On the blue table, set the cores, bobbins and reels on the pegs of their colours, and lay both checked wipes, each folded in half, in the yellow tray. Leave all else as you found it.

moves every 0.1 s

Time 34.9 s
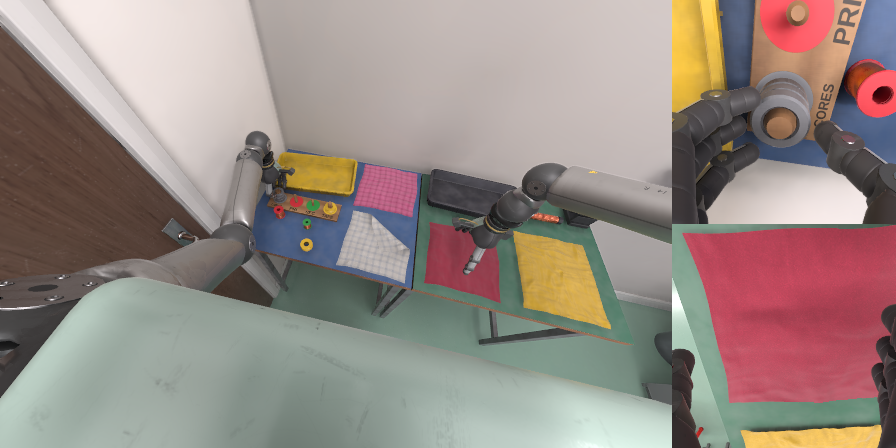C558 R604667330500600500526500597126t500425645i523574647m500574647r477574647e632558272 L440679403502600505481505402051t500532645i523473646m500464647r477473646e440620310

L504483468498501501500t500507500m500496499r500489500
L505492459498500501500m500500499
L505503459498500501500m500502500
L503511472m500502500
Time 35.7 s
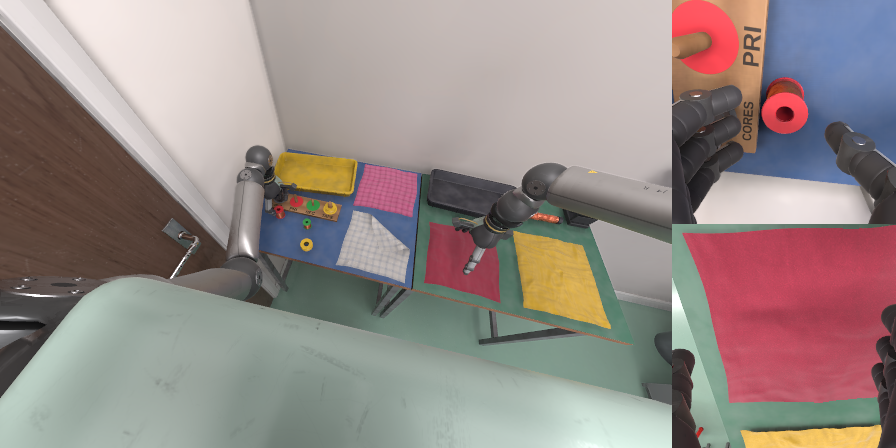C558 R604667330500600500526500597126t500425645i523574647m500574647r477574647e632558272 L443680385500600501480501402059t500539645i523463646m500462646r477463646e444631294

hold
L499499499500498500500m500501500
L499500499500496500500
L499500500500494500500
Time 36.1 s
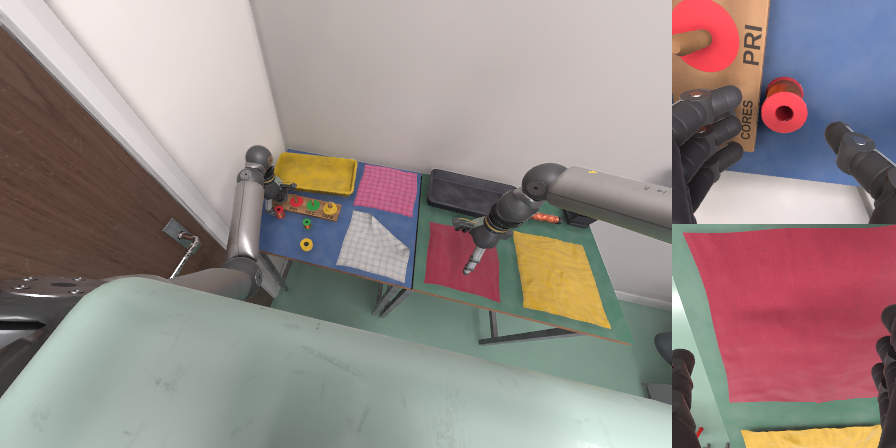C558 R604667330500600500526500597126t500425645i523574647m500574647r477574647e632558273 L443680385500600501482501402059t500539645i523463646m500462646r477463646e443631294

L499500499500492500500
L500499499500493500500
L500499499500495500500
hold
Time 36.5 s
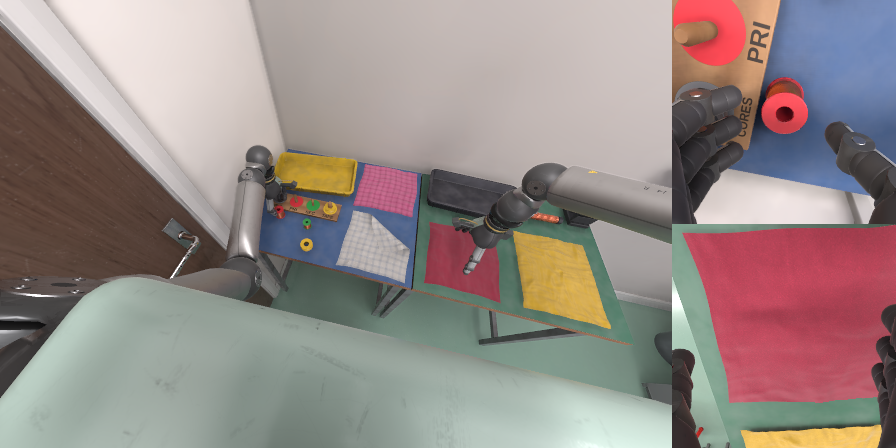C558 R604667330500600500526500597126t500425645i523574647m500574647r477574647e632558272 L443680385500600501492501400059t500539645i523463646m500462646r477463646e443631294

hold
L499511499t500498500i500501500m500502500r500501500
L498522499t500495500i500505500m500505500r500505500
L498524498t500491500i500508500m500508500r500508500
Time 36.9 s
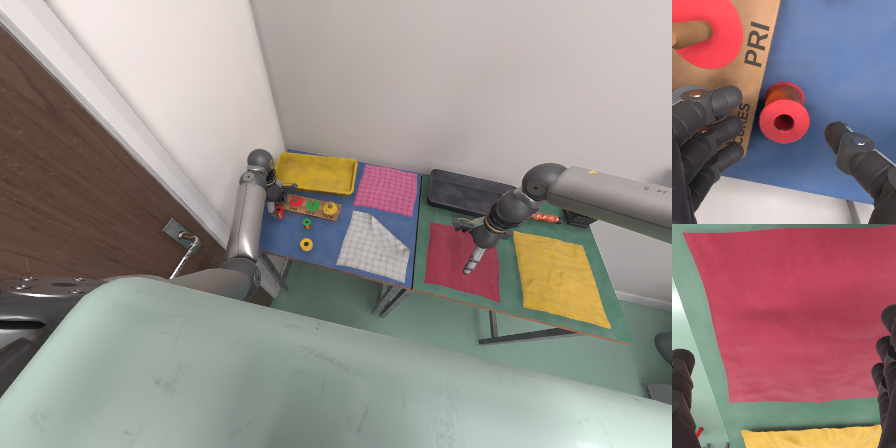C558 R604667330500600500526500597126t500425645i523574647m500574647r477574647e632558273 L443685385500600501493501400056t500538645i523464646m500464646r477464646e442631294

L499516499t500489500i500511500m500511500r500511500
L499508499t500488500i500511500m500512500r500511500
Lt500488500i500511500m500512500r500511500
Lt500488500i500511501m500512500r500511501
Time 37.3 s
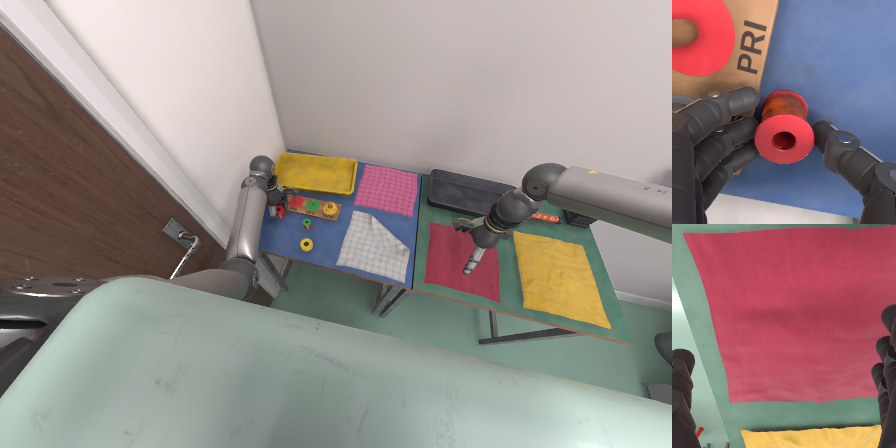C558 R604667330500600500526500597126t500425645i523574647m500574647r477574647e632558272 L442689385500600501493501400032t500526645i523476646m500476647r477476646e442631294

L500499499t500488500i500511500m500512500r500511500
Lt500498499i500499500m500502499r500499500
L500499499t500493497i500499499m500505498r500499499
L500494500t500487494i500500498m500508496r500500498
